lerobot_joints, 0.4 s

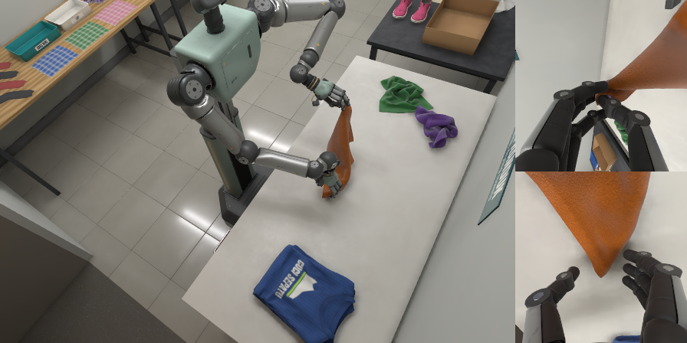R joints 28 -3 -21 59 -52 -81 75, 551 -44 856, 1 0 -100, 100 -6 1, 66, tips 0 -43 145, 23 41 146, 0 41 147, -23 40 146. L joints 67 57 -102 143 -2 -94 101, 495 193 1167, 84 15 -52, -52 -4 -85, 1, tips 0 4 143, 23 1 142, 0 -15 149, -23 8 141. Torso joints 933. Base. Camera 873 -750 2266, -39 37 -84, 82 56 -14
{"right_j1.pos": 27.6, "right_j2.pos": -2.9, "right_j3.pos": -20.9, "right_j4.pos": 58.6, "right_j5.pos": -51.6, "right_j6.pos": -81.1, "right_j7.pos": 74.9, "right_grip.pos": 52, "right_thumb_x.pos": 0.0, "right_thumb_y.pos": -42.6, "right_thumb_z.pos": 145.1, "right_index_x.pos": 23.0, "right_index_y.pos": 40.8, "right_index_z.pos": 146.4, "right_middle_x.pos": 0.0, "right_middle_y.pos": 41.1, "right_middle_z.pos": 146.6, "right_ring_x.pos": -23.0, "right_ring_y.pos": 40.5, "right_ring_z.pos": 146.5, "left_j1.pos": 67.2, "left_j2.pos": 56.7, "left_j3.pos": -102.0, "left_j4.pos": 142.5, "left_j5.pos": -1.9, "left_j6.pos": -93.9, "left_j7.pos": 101.0, "left_grip.pos": 0, "left_thumb_x.pos": 0.0, "left_thumb_y.pos": 3.7, "left_thumb_z.pos": 143.0, "left_index_x.pos": 23.0, "left_index_y.pos": 0.8, "left_index_z.pos": 142.4, "left_middle_x.pos": 0.0, "left_middle_y.pos": -14.6, "left_middle_z.pos": 149.4, "left_ring_x.pos": -23.0, "left_ring_y.pos": 8.2, "left_ring_z.pos": 141.3, "t1.pos": 933.3, "forward.pos": 0.0, "left.pos": 0.0, "turn_left.pos": 0.0}

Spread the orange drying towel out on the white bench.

{"right_j1.pos": 29.2, "right_j2.pos": -2.0, "right_j3.pos": -25.1, "right_j4.pos": 53.1, "right_j5.pos": -46.7, "right_j6.pos": -75.8, "right_j7.pos": 73.0, "right_grip.pos": 52, "right_thumb_x.pos": 0.0, "right_thumb_y.pos": -42.1, "right_thumb_z.pos": 145.2, "right_index_x.pos": 23.0, "right_index_y.pos": 40.8, "right_index_z.pos": 146.1, "right_middle_x.pos": 0.0, "right_middle_y.pos": 41.1, "right_middle_z.pos": 146.7, "right_ring_x.pos": -23.0, "right_ring_y.pos": 40.8, "right_ring_z.pos": 146.5, "left_j1.pos": 67.2, "left_j2.pos": 56.7, "left_j3.pos": -102.0, "left_j4.pos": 142.6, "left_j5.pos": -1.9, "left_j6.pos": -94.0, "left_j7.pos": 101.0, "left_grip.pos": 0, "left_thumb_x.pos": 0.0, "left_thumb_y.pos": -15.5, "left_thumb_z.pos": 131.0, "left_index_x.pos": 23.0, "left_index_y.pos": 2.8, "left_index_z.pos": 141.1, "left_middle_x.pos": 0.0, "left_middle_y.pos": 7.7, "left_middle_z.pos": 140.4, "left_ring_x.pos": -23.0, "left_ring_y.pos": 7.7, "left_ring_z.pos": 140.8, "t1.pos": 933.3, "forward.pos": 0.2, "left.pos": 0.0, "turn_left.pos": 0.0}
